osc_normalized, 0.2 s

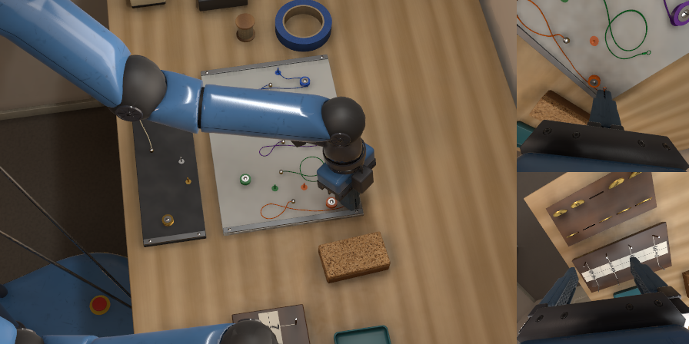R 482 -187 93, 0 0 -100, 0 100 0, 94. L 621 181 20, 13 -11 -99, 63 78 0, 1. Base. Camera 538 -501 1372, -5 47 -88, 100 7 -2

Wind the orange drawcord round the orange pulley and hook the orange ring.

[0.000, 0.000, 0.000, 0.000, 0.000, 0.000, -1.00, -0.063, 0.131, -0.001, -0.008, -0.006, 0.061, 1.00, 0.000, 0.000, 0.000]
